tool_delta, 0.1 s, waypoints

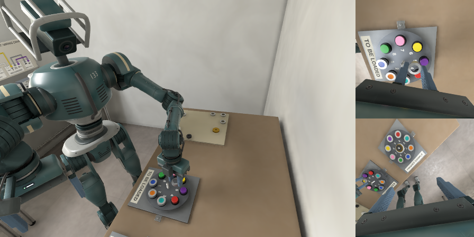R -318 377 229, 0 100 0, -78 0 -62, 110. L -60 591 445, -1 100 1, 82 1 -57, 32. Base. Camera 1542, -5 56 82, 100 9 0

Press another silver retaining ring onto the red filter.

R500500500 L459520513499499499490 B500500500
